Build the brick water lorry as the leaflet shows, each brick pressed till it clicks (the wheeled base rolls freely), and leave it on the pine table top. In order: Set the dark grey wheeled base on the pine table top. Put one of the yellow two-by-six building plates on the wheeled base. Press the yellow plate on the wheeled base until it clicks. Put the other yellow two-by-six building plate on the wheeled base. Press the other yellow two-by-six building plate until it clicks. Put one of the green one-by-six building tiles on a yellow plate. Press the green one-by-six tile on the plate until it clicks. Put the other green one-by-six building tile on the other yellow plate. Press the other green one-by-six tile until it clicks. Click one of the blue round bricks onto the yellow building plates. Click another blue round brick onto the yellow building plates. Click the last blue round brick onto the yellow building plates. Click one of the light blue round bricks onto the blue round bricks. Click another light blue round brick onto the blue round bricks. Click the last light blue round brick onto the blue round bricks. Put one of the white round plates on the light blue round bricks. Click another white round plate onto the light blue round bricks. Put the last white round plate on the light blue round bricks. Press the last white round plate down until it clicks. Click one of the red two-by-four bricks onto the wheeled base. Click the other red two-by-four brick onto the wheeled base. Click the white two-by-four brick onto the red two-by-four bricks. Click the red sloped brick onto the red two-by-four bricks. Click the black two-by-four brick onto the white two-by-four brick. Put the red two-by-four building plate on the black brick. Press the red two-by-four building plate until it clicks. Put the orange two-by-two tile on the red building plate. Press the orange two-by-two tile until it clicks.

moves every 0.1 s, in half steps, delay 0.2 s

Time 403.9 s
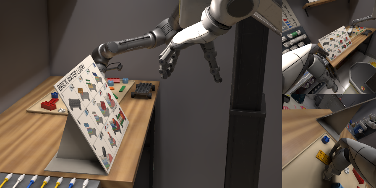C517 R453643660486599501493499400022t515524622i517576624m507547580r489544572e538571721 L531559482515594530590500456104t509510633i525388635m506387635r489387631e612545501

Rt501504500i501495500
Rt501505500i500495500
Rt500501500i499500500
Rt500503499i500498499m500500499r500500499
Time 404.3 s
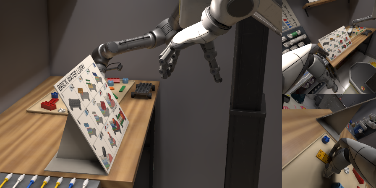C517 R453643660486599501493499400015t516528622i518571623m507547580r489544572e538571721 L531559482515594530590500456104t509510633i525388635m506387635r489387631e612545501

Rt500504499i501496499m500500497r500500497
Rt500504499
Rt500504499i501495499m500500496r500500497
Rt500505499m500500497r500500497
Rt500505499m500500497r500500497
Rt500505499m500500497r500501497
